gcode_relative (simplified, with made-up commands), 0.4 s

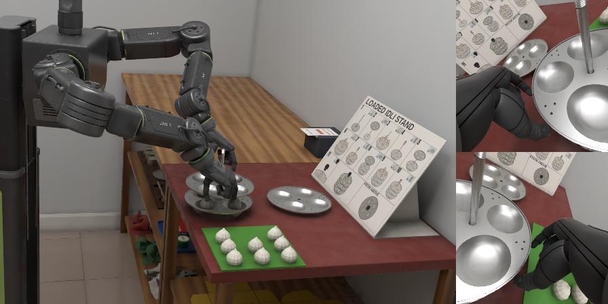R 489 -244 72, 0 18 -98, 100 1 0, 32, tips 12 9 105, 12 70 105, 5 37 61, -8 34 54, -18 33 49. L 486 -58 72, 0 -17 -98, -100 -2 0, 34, tips 12 -6 104, 12 -70 105, 6 -36 61, -8 -34 54, -18 -33 49. Base. Camera 463 -1672 703, 2 94 -33, 100 1 9

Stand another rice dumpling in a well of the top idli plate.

T1 G91 G1 X5.0 Y-17.2 Z18.9 A0.5 B0.0 C11.4 S37.1
T1 M100 (thumb) 0.1 -1.9 -0.8
T1 M100 (index) 0.5 1.5 0.0
T1 M100 (middle) 0.0 0.0 0.9
T1 M100 (little) -0.2 0.0 1.0
T2 G91 G1 X-5.5 Y13.1 Z23.8 A-3.2 B0.8 C-4.9 S35.8
T2 M100 (index) 0.9 -1.1 0.0
